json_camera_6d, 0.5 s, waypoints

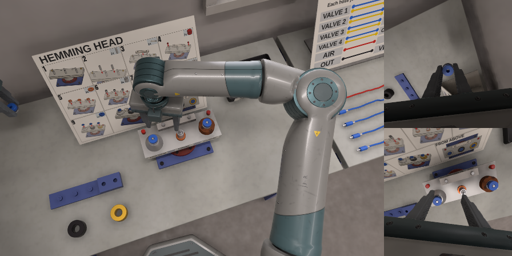R -87 -10 840, 0 37 93, 99 11 -5, 72. L -549 -61 862, 0 38 93, -8 -92 38, 28. Base. Camera 959, 0 -38 -93
{"right": {"position": [-0.087, -0.010, 0.840], "rotation": [0.122, -0.922, 0.368, 0.993, 0.113, -0.046], "gripper": 0.072}, "left": {"position": [-0.549, -0.061, 0.862], "rotation": [-0.997, 0.070, -0.030, -0.076, -0.924, 0.376], "gripper": 0.028}, "base": [0.000, 0.000, 0.000]}

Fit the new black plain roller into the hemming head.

{"right": {"position": [-0.234, 0.135, 0.794], "rotation": [0.079, -0.923, 0.377, 0.997, 0.075, -0.026], "gripper": 0.072}, "left": {"position": [-0.550, -0.061, 0.862], "rotation": [-0.997, 0.069, -0.031, -0.076, -0.924, 0.376], "gripper": 0.022}, "base": [0.000, 0.000, 0.000]}
